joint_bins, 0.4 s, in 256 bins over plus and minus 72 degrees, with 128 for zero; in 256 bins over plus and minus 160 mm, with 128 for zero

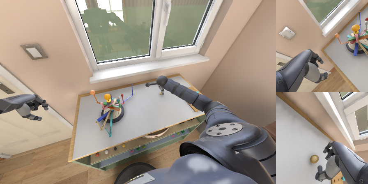R joints 27 53 -31 98 18 -85 49, 536 -466 66, -15 -28 -95, 86 -50 2, 30, tips 16 16 108, 16 78 108, 6 43 74, -10 40 66, -22 39 60. L joints 52 60 -34 122 67 -84 28, 501 252 270, 2 -1 -100, -94 33 -2, 20, tips 15 -22 125, 15 -72 126, 6 -43 74, -10 -40 66, -21 -39 60. Torso joints 712. Base. Head -26 46. Camera 123 -35 625, 63 -30 -72, -43 -90 0

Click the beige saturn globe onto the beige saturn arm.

128 125 127 124 124 129 131 81 128 128 128 128 128 128 128 128 128 128 128 128 128 128 128 128 128 128 128 128 128 128 54 128 128 128 128 128 128 128 128 128 128 128 128 128 128 128 128 128 128 128 128 128
